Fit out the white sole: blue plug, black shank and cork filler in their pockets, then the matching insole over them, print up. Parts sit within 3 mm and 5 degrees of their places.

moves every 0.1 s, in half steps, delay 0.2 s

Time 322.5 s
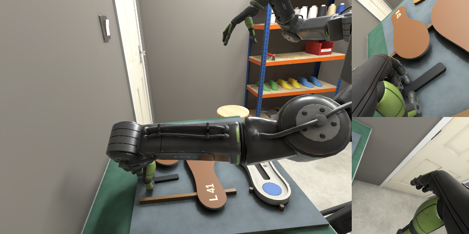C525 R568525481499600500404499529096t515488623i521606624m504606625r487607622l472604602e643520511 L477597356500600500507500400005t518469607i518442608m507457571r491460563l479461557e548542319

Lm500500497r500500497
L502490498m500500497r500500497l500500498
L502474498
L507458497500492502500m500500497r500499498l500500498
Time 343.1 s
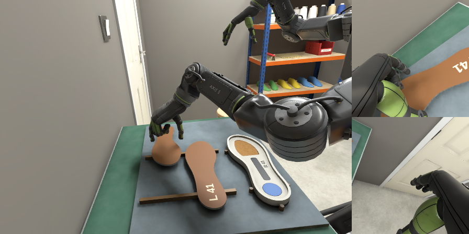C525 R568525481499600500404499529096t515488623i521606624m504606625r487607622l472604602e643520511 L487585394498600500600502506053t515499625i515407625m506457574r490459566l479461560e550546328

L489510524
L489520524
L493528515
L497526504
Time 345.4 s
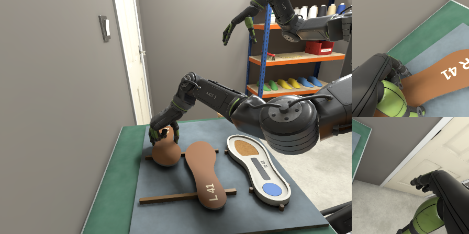C525 R568525481499600500404499529096t515488623i521606624m504606625r487607622l472604602e643520511 L484593399498600500600502505039t515491625i515419625m506457571r490459563l479461557e551548335

Lm500500497r500500497l500500498
L503488496
L503474496500502500500m500500497r500499497l500499498
L503454496500510500500
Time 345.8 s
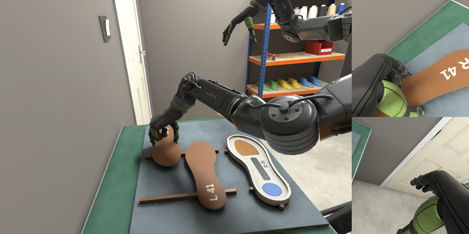C525 R568525481499600500404499529096t515488623i521606624m504606625r487607622l472604602e643520511 L484592399498600500600502505039t515491625i515419625m506456567r491460559l479461554e551548335

L505438497502522500500m500500497l500499498e487472475
L512442492502530500500m500499498r499499499l500499499
L519460487502534498500
L524478484502536498500
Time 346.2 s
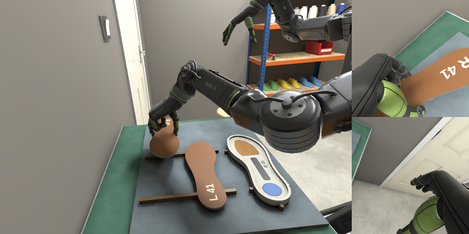C525 R568525481499600500404499529096t515488623i521606624m504606625r487607622l472604602e643520511 L485582399498600500600502494039t515491625i515419625m506456564r491459557l479460552e549544331

L526484483502538498500m500499499r500499499l500499499
L528490481502538498500
L530492482502536498500
L530492482500536498500
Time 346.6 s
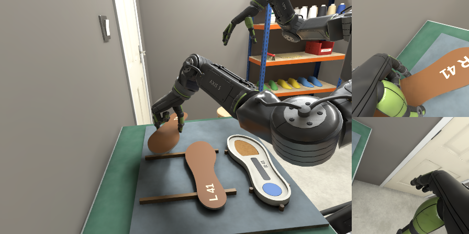C525 R568525481499600500404499529096t515488623i521606624m504606625r487607622l472604602e643520511 L490578396499600502594501467039t515491625i515419625m506455563r490458556l478459551e549543321

L530494482500536498500
L528496481502536498500
L528496481502536498500
L530496482502536498500
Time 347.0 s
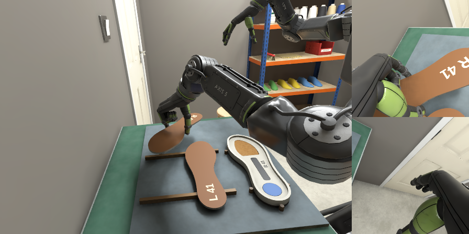C525 R568525481499600500404499529096t515488623i521606624m504606625r487607622l472604602e643520511 L496577392501600502582501442040t515491625i515419625m506455563r490457556l478458551e550544312

L530498482502536498500
L530500482502536498500
L530498482500536498500
L530498482501536496500
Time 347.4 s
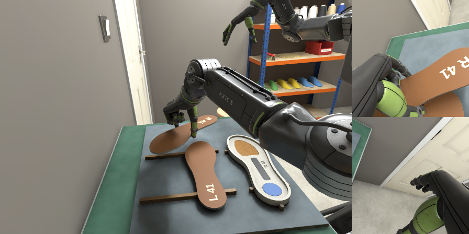C525 R568525481499600500404499529096t515488623i521606624m504606625r487607622l472604602e643520511 L503577389502600503563501422040t515491625i515419625m506455563r490457556l478458551e553544304

L530498482501536496500e504492482
L530498482500538498500
L530496482502538498500
L530498484502536498500t501473496
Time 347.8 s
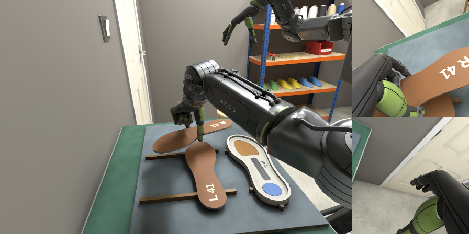C525 R568525481499600500404499529096t515488623i521606624m504606625r487607622l472604602e643520511 L509577385505600502539500408040t515491625i515419625m506455563r490457556l478458551e554543299

L530498484500536498500
L532498482498536498500
L530498482498536498500
L530498482500536498500
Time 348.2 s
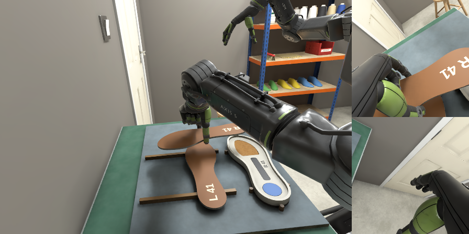C525 R568525481499600500404499529096t515488623i521606624m504606625r487607622l472604602e643520511 L516577382507600501512501401040t515491625i515419625m506455563r490457556l478458551e555543297

L532498484500536498500
L532498484498536498500
L530498484498538498500
L530498484500538498500
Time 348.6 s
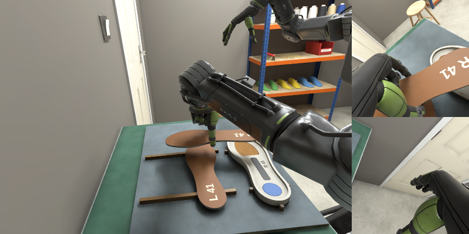C525 R568525481499600500404499529096t515488623i521606624m504606625r487607622l472604602e643520511 L523577378509600499484500401040t515491625i515419625m506455563r490457556l478458551e555543297

L532498484500536498500
L532498482498536498500
L532498482498536498500
L530498484498536498500
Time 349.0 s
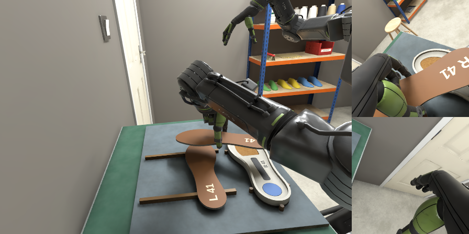C525 R568525481499600500404499529096t515488623i521606624m504606625r487607622l472604602e643520511 L529577375509599496457500410040t515491625i515419625m506455563r490457556l478458551e555543298

L532498484498536498500
L532500484498536498500e494494509
L530500484498536498500
L530498484498536500500
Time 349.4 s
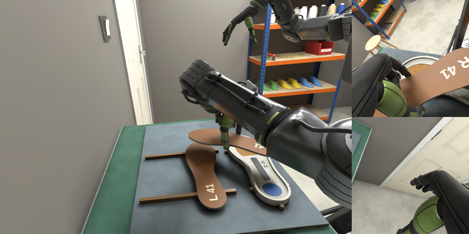C525 R568525481499600500404499529096t515488623i521606624m504606625r487607622l472604602e643520511 L536577371509599492434500425040t515491625i515419625m506455563r490457556l478458551e554543300

L530500484498536500500
L530502484498536498500e492492509
L530504484498536498500e489478506
L527504485498536498500e487470504
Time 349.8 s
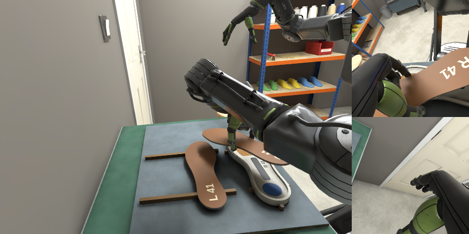C525 R568525481499600500404499529096t515488623i521606624m504606625r487607622l472604602e643520511 L542577368508599489416500446040t515491625i515419625m506455563r490457556l478458551e553542301

L527506485498536498500e488476508
L525510487498536498500e490482510
L521514488498536500500t500473496i503527495e489480516
L516516491498532500500e491484514
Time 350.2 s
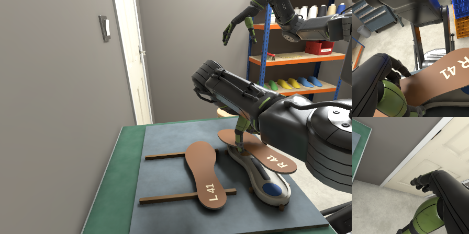C525 R568525481499600500404499529096t515488623i521606624m504606625r487607622l472604602e643520511 L548579365506599485404501471040t515491625i515419625m506455563r490457556l478458551e551538302

L511518494498524500500e493492515
L505514495498514500500e496496511
L503506496500506500500
hold
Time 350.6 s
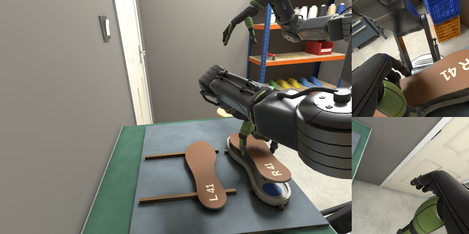C525 R568525481499600500404499529096t515488623i521606624m504606625r487607622l472604602e643520511 L550583363503598483400501493039t513491625i515419625m506455563r490457556l478458551e549534305

L502498498
Lt503473496
L500502498502498500500
L500512498505494503500
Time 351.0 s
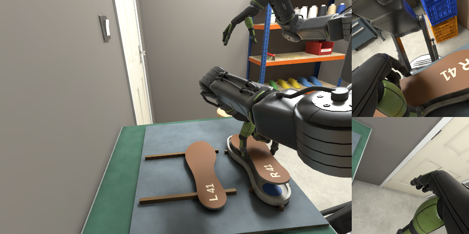C525 R568525481499600500404499529096t515488623i521606624m504606625r487607622l472604602e643520511 L550584363503598483400502494039t513491625i516419625m506455563r490457556l478458551e549534305

L500518498505494505500
L500514498504496503500
L502506502
L501502504
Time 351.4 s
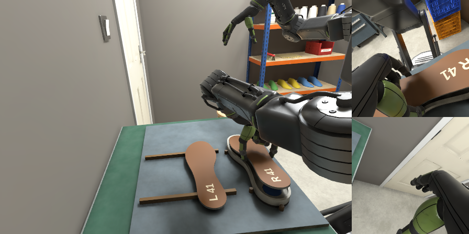C525 R568525481499600500404499529096t515488623i521606624m504606625r487607622l472604602e643520511 L550587363501599485400500491039t514491625i515419625m506455563r490457556l478458551e550535303

L501500504
hold
hold
Lt502479498i501521497
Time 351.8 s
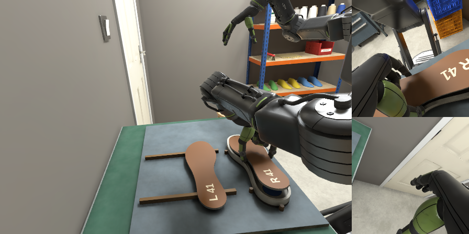C525 R568525481499600500404499529096t515488623i521606624m504606625r487607622l472604602e643520511 L550587364501599486400500490039t514491625i516418626m506455563r490457556l478458551e550536304

Lt501493500i500507500
Lt500501500i500499500
Lt500503500i500497500
Lt500505500i500495500
hold
Lt500502500i500497500m500501502r500501502l500501501
Li500498500m500502506r500501504l500501504
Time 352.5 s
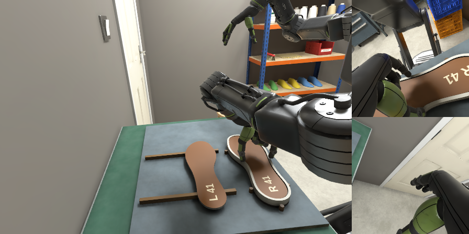C525 R568525481499600500404499529096t515488623i521606624m504606625r487607622l472604602e643520511 L550587365501599486400500490046t514495625i515414626m506455563r490457556l478458551e550536304

Lm500502507l500501503
Lt501499500m500501507r500501506l501501505
Lm500500506
Lr500501505l500500503
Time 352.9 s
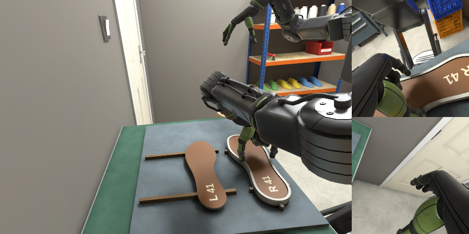C525 R568525481499600500404499529096t515488623i521606624m504606625r487607622l472604602e643520511 L550587365501599486400500490047t514496625i515411626m506457569r490458560l478460554e550536304

Lr500501503l500500502
L500496498t500508500i500492500r500500502l500500502
L502482498t500517498i500483498m500500501r500500501
L502464498
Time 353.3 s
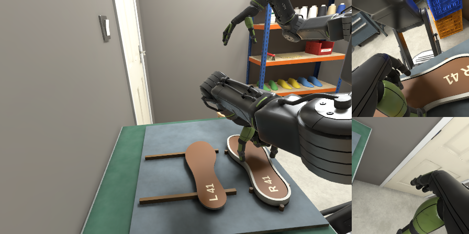C525 R568525481499600500404499529096t515488623i521606624m504606625r487607622l472604602e643520511 L550587365501599486400500490047t515495625i515411626m506457573r490460565l478460558e550536304

L503444496
L507430495l501501501e491456492
L524424491t500501500e493446484
L546428487e498454481
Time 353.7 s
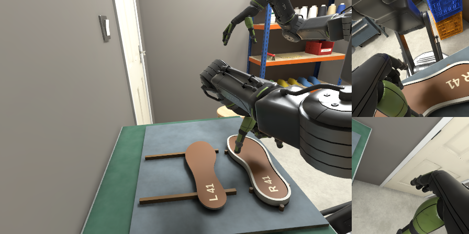C525 R568525481499600500404499529096t515488623i521606624m504606625r487607622l472604602e643520511 L551578364501599486400500490071t515512623i515394624m506457574r490460566l478460559e549533303

L559440479
L564452478
L553466482
L537478487
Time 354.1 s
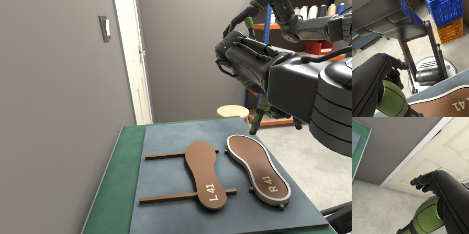C525 R568525481499600500404499529096t515488623i521606624m504606625r487607622l472604602e643520511 L561564361500599486400499490072t515512623i515394624m506457574r490460566l479461560e549524299

L520488492
hold
hold
hold
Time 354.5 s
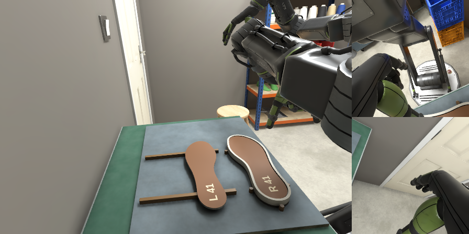C525 R568525481499600500404499529096t515488623i521606624m504606625r487607622l472604602e642520511 L567560359501599486400499490072t515512623i515394624m506457574r490460566l479461560e550522295

hold
hold
hold
hold
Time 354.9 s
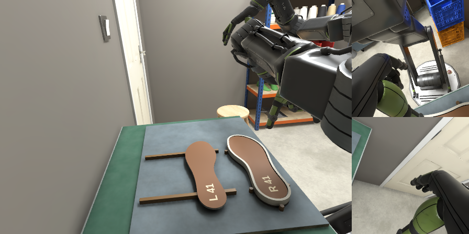C525 R568525481499600500404499529096t515488623i521606624m504606625r487607622l472604602e642520511 L567560359501599486400500490072t515512623i515394624m506457574r490460566l479461560e550522295

hold
hold
hold
hold
